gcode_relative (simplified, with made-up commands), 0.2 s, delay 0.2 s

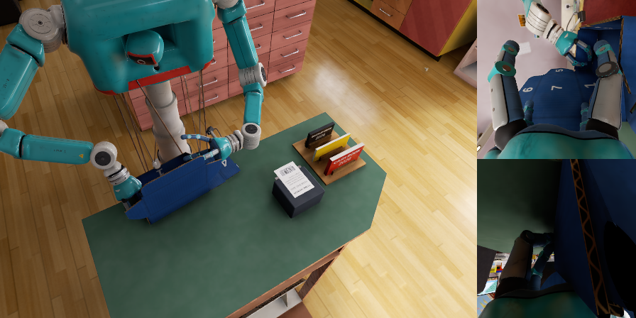R 484 -200 26, 58 19 -79, 38 80 47, 11, tips 0 -10 120, 15 0 121, 0 14 121, -12 0 120. L 425 -8 121, 9 -99 8, -67 -12 -73, 126, tips 0 73 123, 72 0 123, 0 -72 123, -78 0 121. Base. Camera 1003 -132 918, -53 26 -81, 43 90 1

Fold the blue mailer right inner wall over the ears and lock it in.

T1 G91 G1 X-6.9 Y-1.7 Z0.3 A-1.2 B-0.2 C-2.8 S0.0
T1 M100 (thumb) 0.0 -1.0 0.8
T2 G91 G1 X-1.6 Y-2.3 Z-0.6 A0.8 B1.1 C-0.3 S125.5
T2 M100 (ring) 2.8 0.0 -0.2
